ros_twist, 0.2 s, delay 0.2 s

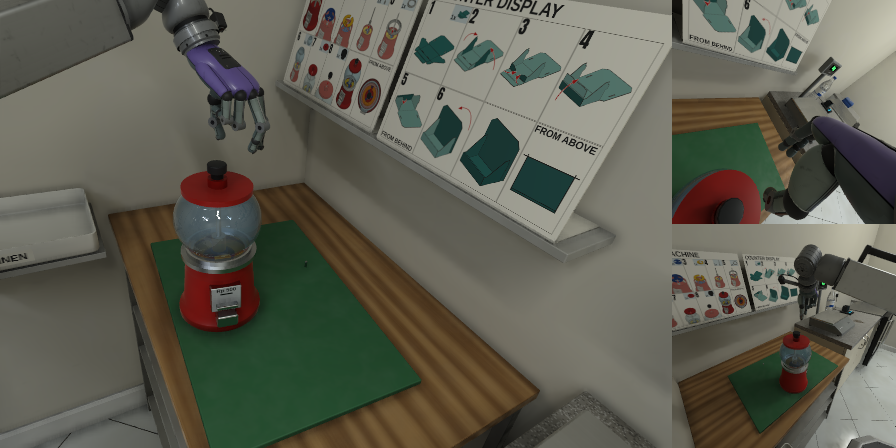R 692 -135 397, -1 1 -100, 8 -100 -1, 53, tips 15 14 122, 23 81 123, 6 81 123, -9 31 78, -18 32 70. Base. Camera 203 -587 646, 76 40 -51, 53 -84 12

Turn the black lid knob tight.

twist: {linear: {x: -0.002, y: -0.003, z: 0.003}, angular: {x: 0.00, y: 0.00, z: 0.00}}
gripper: {position: 0.053}
thumb: {thumb_x: 0.000, thumb_y: 0.000, thumb_z: 0.000}
index: {index_x: 0.000, index_y: 0.000, index_z: 0.000}
middle: {middle_x: 0.000, middle_y: 0.000, middle_z: 0.000}
ring: {ring_x: 0.000, ring_y: 0.000, ring_z: 0.000}
little: {little_x: 0.000, little_y: 0.000, little_z: 0.000}
cmd_vel: {linear: {x: 0.000, y: 0.000}, angular: {z: 0.00}}
